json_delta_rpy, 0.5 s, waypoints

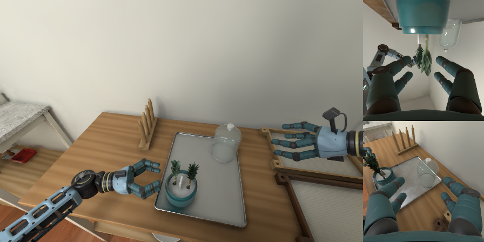R 481 -256 266, 50 66 -56, 80 -60 1, 73, tips 19 -44 131, 19 45 132, -19 45 132, -19 -45 132. L 367 133 138, 28 -96 -3, 96 28 0, 47, tips 19 31 131, 19 -31 131, -19 -31 131, -19 31 131. Base. Camera 136 12 605, 74 11 -66, 15 -99 0

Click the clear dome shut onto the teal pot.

{"right": {"position": {"x": 94.0, "y": 95.7, "z": -24.4}, "rotation": {"roll": -6.8, "pitch": 5.3, "yaw": -0.7}, "grip": 0.42, "thumb": {"thumb_x": 0.0, "thumb_y": 13.8, "thumb_z": -1.1}, "index": {"index_x": 0.0, "index_y": -16.9, "index_z": -1.6}, "middle": {"middle_x": 0.0, "middle_y": -16.9, "middle_z": -1.6}, "ring": {"ring_x": 0.0, "ring_y": 16.9, "ring_z": -1.6}}, "left": {"position": {"x": -37.8, "y": 39.1, "z": 14.8}, "rotation": {"roll": -0.2, "pitch": -0.1, "yaw": -0.2}, "thumb": {"thumb_x": 0.0, "thumb_y": 0.1, "thumb_z": -0.6}, "index": {"index_x": 0.0, "index_y": 0.0, "index_z": -0.6}, "middle": {"middle_x": 0.0, "middle_y": -0.7, "middle_z": 0.0}, "ring": {"ring_x": 0.0, "ring_y": 1.0, "ring_z": 0.0}}, "base": {"forward": -0.1, "left": -0.2, "turn_left": 0.0}}
